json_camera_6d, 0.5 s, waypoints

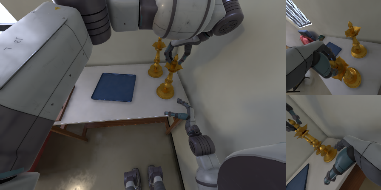R 201 78 625, -66 -35 67, 73 -52 45, 119, tips 21 -14 152, 30 130 154, 6 130 155. L 188 -202 552, 0 57 82, 89 38 -26, 34, tips 21 -31 154, 34 -85 154, 9 -85 154. Camera 649, 0 -57 -82
{"right": {"position": [0.201, 0.078, 0.625], "rotation": [-0.189, -0.782, -0.595, 0.726, -0.519, 0.451], "gripper": 0.119, "thumb": [0.021, -0.014, 0.152], "index": [0.030, 0.130, 0.154], "middle": [0.006, 0.130, 0.155]}, "left": {"position": [0.188, -0.202, 0.552], "rotation": [0.456, -0.731, 0.508, 0.890, 0.378, -0.256], "gripper": 0.034, "thumb": [0.021, -0.031, 0.154], "index": [0.034, -0.085, 0.154], "middle": [0.009, -0.085, 0.154]}}

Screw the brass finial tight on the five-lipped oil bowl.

{"right": {"position": [0.201, 0.079, 0.625], "rotation": [-0.190, -0.781, -0.594, 0.726, -0.519, 0.451], "gripper": 0.119, "thumb": [0.021, -0.014, 0.152], "index": [0.030, 0.130, 0.154], "middle": [0.006, 0.130, 0.155]}, "left": {"position": [0.188, -0.200, 0.552], "rotation": [0.465, -0.725, 0.507, 0.885, 0.386, -0.259], "gripper": 0.024, "thumb": [0.021, -0.037, 0.154], "index": [0.034, -0.081, 0.154], "middle": [0.009, -0.080, 0.154]}}
